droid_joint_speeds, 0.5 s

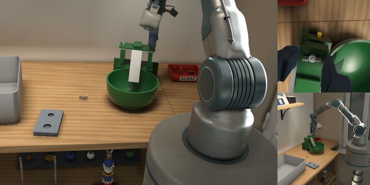R joints -21 42 84 0 54 -68, 619 231 217, 0 1 -100, -100 1 0, 42. Torso joints 310. Base. Camera -701 149 741, 86 7 -50, 14 -99 9

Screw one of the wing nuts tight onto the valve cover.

[0.00, 0.02, 0.00, 0.01, -0.02, -0.11, 0.54, 0.000, 0.000, 0.000, 0.000]
